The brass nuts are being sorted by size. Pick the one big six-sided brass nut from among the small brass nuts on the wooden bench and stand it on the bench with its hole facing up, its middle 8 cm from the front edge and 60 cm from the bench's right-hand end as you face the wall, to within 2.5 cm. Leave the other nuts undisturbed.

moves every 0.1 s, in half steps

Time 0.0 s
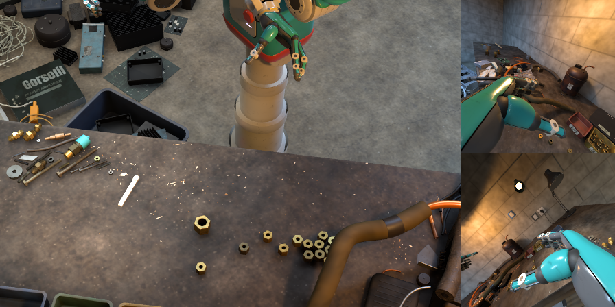C554 R451707491576488437437503423063t510492581i514569582m503570583r492570580l481569568e469749547 L522687427469539413406500534063t510508581i514431582m503430583r492430580l481431568e564660462

R502498502 L502498502
hold
Lr500507501l500501501
Li501500500m501500500r500528496l501516505
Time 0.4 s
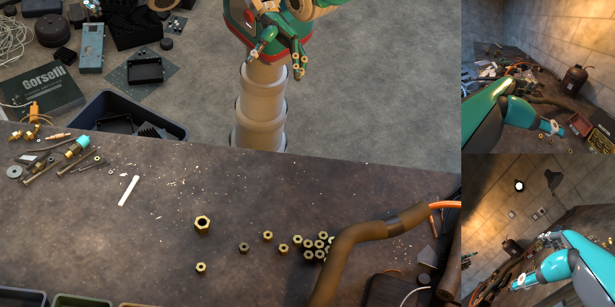C554 R451707491576488437437503423063t510492581i514569582m503570583r492570580l481569568e469749547 L522687427469539413406500534063t510508581i514431582m503430583r492431580l481431568e564660462

Li502500500r501542478l504536497
Lm501500500r502534465l505541479
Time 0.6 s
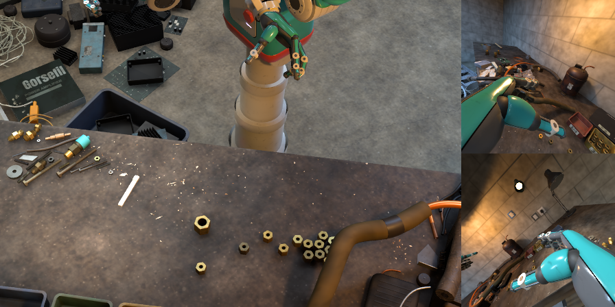C554 R451707491576488437437503423063t510492581i514569582m503570583r492570580l481569568e469749547 L522687427469539413406500534063t510508581i515431582m503430583r492458575l483449572e564660462

Lm501500500r501515471l503526470
Lr501502486l501507475
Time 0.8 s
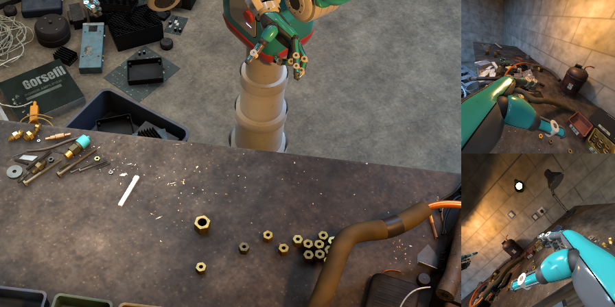C554 R451707491576488437437503423063t510492581i514569582m503570583r492570580l481569568e469749547 L522687427469539413406500534063t510508581i516431582m504430583r493474550l486475552e564660462

Ll500500490
Lt500499500i500501500m500501500r500500497l500499496
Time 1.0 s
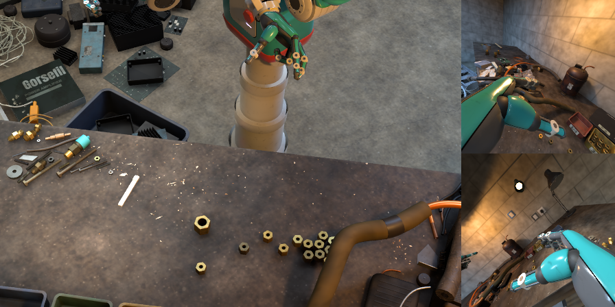C554 R451707491576488437437503423063t510492581i514569582m503570583r492570580l481569568e469749547 L522687427469539413406500534063t510508581i516431582m504430583r494474547l486475541e564660462

L498504498502504500500t500493501i500507501m500505500r500500497
L494508490508508500500t500493501
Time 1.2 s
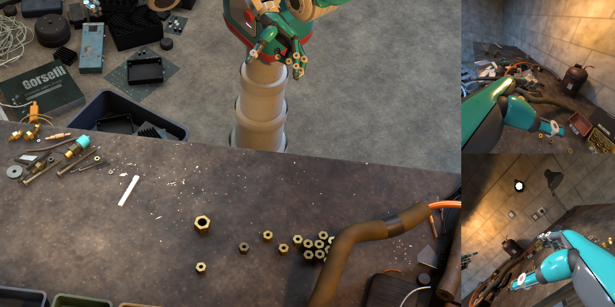C554 R451707491576488437437503423063t510492581i514569582m503570583r492570580l481569568e469749547 L522687427468539414406500535063t510506582i516433583m504432583r493473545l486474540e564660461

R502500502 L490514482514516500500t500493500i500506500m500505500
L486520474518522500500t500496500i500504500m500505500
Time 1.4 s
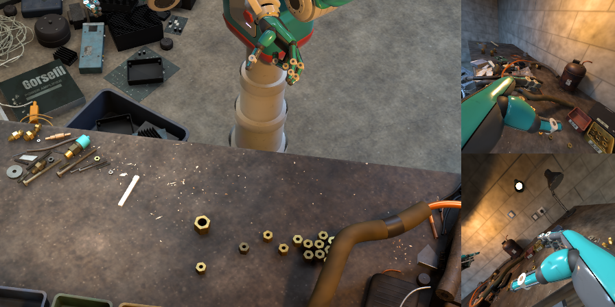C554 R451707491576488437437503423063t510492581i514569582m503570583r492570580l481569568e469749547 L521689425464543418408498540054t510501582i516438583m504435583r494474544l486474540e566662460

L484526468520526500500t500499500i500499500m500501500
L482530464522528498500t500489500i500505500m500506500r500500499l500500499
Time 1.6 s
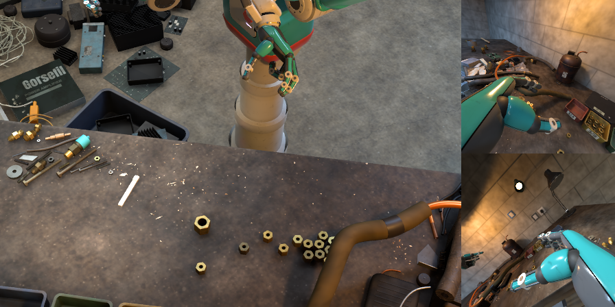C554 R452707491576488437437503423063t510492581i514569582m503570583r492570580l481569568e469749547 L519692421456549425412495548051t510499582i516439583m504438583r494474544l486474540e568665457

L482534462520530498500t500498500i500501500m500501500r499500500
L482536460518532498500t500490500i499505500m500505500r500500499
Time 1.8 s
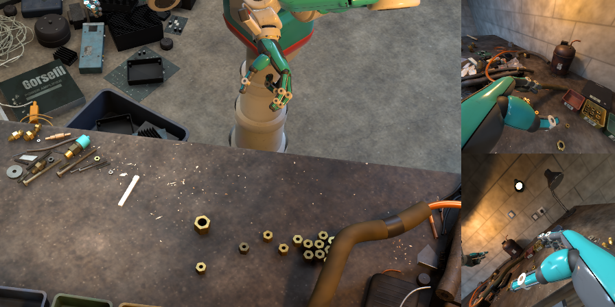C554 R452707491576488437437503423063t510492581i514569582m503570583r492570580l481569568e469749547 L516695417449555434418492556042t510493582i516442583m504440583r493474543l486474539e570669454

L484542460516534498500t500505500i500499500m500499500r500500501
L484548460512536498500m500499500
